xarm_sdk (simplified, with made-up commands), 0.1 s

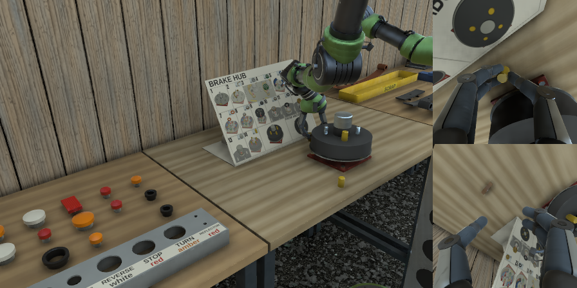R 457 -261 202, 0 0 -100, -80 60 0, 59, tips 0 -39 145, 12 38 146, -12 37 146. L 431 -51 39, 0 0 -100, -63 -78 0, 5, tips 0 11 143, 12 -11 146, -12 -11 146. Base. Camera -415 961 618, 74 -52 -43, -59 -81 -5
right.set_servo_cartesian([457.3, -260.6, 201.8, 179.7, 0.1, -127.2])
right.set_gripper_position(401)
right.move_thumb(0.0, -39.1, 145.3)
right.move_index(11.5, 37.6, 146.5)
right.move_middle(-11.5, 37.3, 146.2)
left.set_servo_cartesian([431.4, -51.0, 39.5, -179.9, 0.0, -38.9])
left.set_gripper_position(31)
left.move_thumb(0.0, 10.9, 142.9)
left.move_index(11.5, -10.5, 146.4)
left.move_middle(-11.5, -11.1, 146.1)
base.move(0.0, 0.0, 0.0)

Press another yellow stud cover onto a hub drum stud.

right.set_servo_cartesian([457.2, -260.6, 201.8, 179.7, 0.1, -127.2])
right.set_gripper_position(403)
right.move_thumb(0.0, -38.9, 145.2)
right.move_index(11.5, 37.9, 146.5)
right.move_middle(-11.5, 37.7, 146.2)
left.set_servo_cartesian([425.4, -47.9, 95.6, -179.5, 0.8, -35.3])
left.set_gripper_position(0)
left.move_thumb(0.0, -17.2, 125.8)
left.move_index(11.5, 15.6, 131.9)
left.move_middle(-11.5, 15.0, 132.1)
base.move(-0.1, -0.1, 0.0)
